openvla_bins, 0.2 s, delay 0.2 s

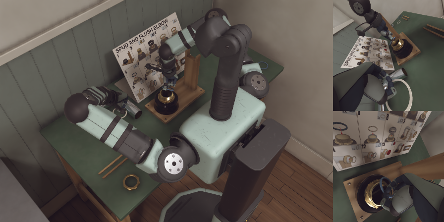R 1 -101 1487, -17 86 48, 41 -38 83, 0, tips 14 31 91, 16 43 92, 5 38 54, -8 35 49. L -189 -12 1365, 0 62 78, -42 71 -56, 0, tips 15 -32 91, 16 -43 92, 6 -38 53, -8 -36 47. Base. Camera 2013, 0 -62 -79

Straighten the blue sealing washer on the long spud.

127 130 126 149 136 122 1 128 128 128 128 128 128 128 128 128 128 128 128 128 128 128 128 128 128 0 128 128 128 128 128 128 128 128 128 128 128 128 128 128 128
